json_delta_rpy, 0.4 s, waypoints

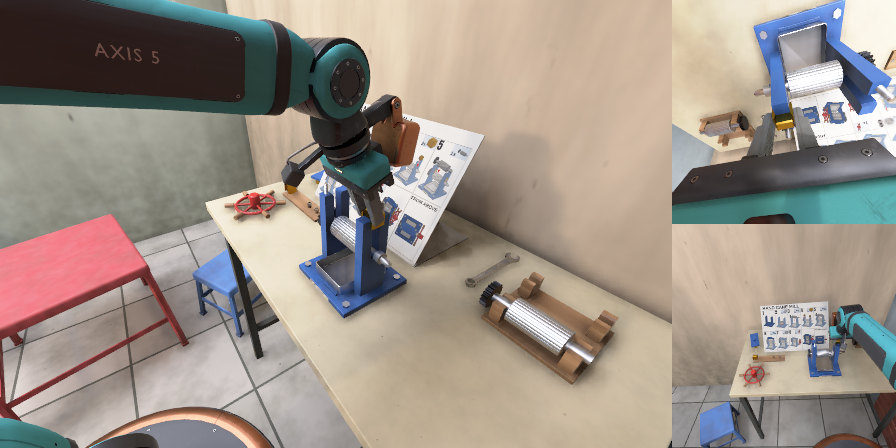R 518 -139 188, 35 -12 -93, 34 94 1, 27. Camera 134 -351 448, 68 50 -54, 58 -81 -1

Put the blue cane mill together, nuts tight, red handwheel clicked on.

{"arm": {"position": {"x": -0.2, "y": -1.2, "z": -41.9}, "grip": 0.00}}
